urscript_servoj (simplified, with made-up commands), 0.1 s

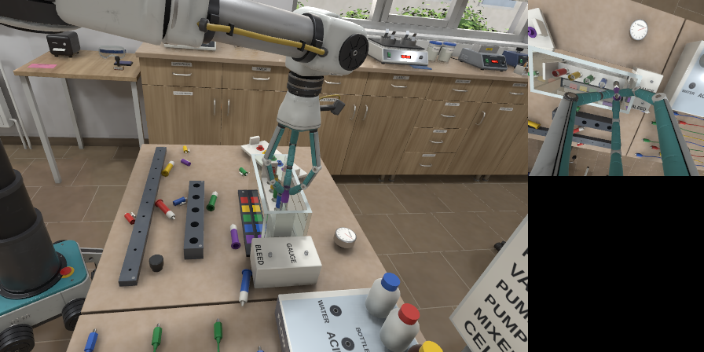R joints 70 70 -77 59 -93 80 -58, 529 -594 157, 0 0 -100, -68 -73 0, 10, tips 0 -10 199, 11 6 199, -10 6 200. Torso joints 474. Base. Camera 151 -961 526, 54 63 -55, 80 -59 10
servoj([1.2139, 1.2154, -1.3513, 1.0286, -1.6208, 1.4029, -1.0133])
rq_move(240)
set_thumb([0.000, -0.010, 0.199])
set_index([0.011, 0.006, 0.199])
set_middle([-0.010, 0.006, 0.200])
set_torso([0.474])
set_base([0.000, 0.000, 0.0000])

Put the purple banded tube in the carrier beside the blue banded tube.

servoj([1.2038, 1.2080, -1.3528, 1.0183, -1.6190, 1.3900, -1.0162])
rq_move(255)
set_thumb([0.001, -0.004, 0.197])
set_index([-0.007, 0.000, 0.193])
set_middle([0.009, 0.000, 0.192])
set_base([0.000, 0.000, 0.0002])
